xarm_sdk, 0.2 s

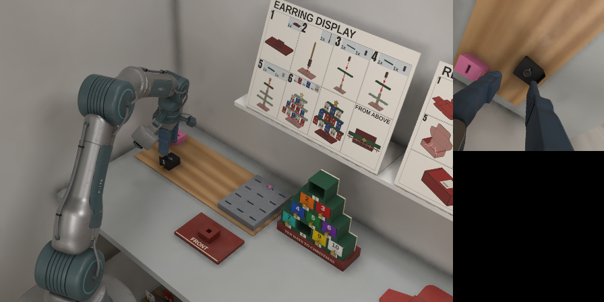R 558 267 66, -7 16 -98, -92 -40 1, 49. Base. Camera -416 -935 1277, 57 54 -62, 69 -72 0
arm.set_servo_cartesian([558.0, 266.7, 65.6, 179.7, 10.0, -66.5])
arm.set_gripper_position(465)
base.move(0.0, 0.0, 0.0)

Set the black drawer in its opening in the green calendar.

arm.set_servo_cartesian([555.6, 269.9, 66.4, 179.7, 12.8, -85.1])
base.move(0.0, -0.2, 0.0)
